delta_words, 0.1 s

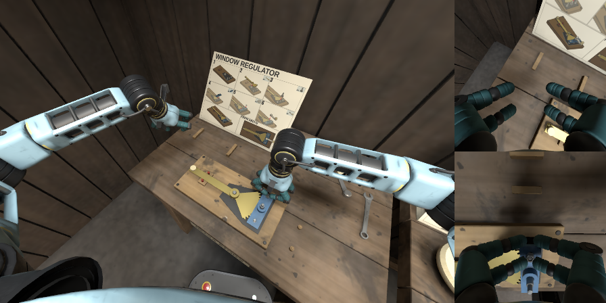R 139 520 255, 1 100 0, 85 -1 -53, 7, tips 19 -12 109, 19 12 109, -19 11 109, -19 -11 110. L -179 425 468, 12 87 48, 99 -8 -11, 40, tips 19 28 112, 19 -28 112, -19 -28 112, -19 28 112. Base. Camera 1370, 0 77 63, 100 0 0

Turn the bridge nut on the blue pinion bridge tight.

R left 10 up 1 away 3 ccw 36i500500500m500500500r500500499 L right 0 close 1t500501500i500500500m500499500r500500500 B500500500
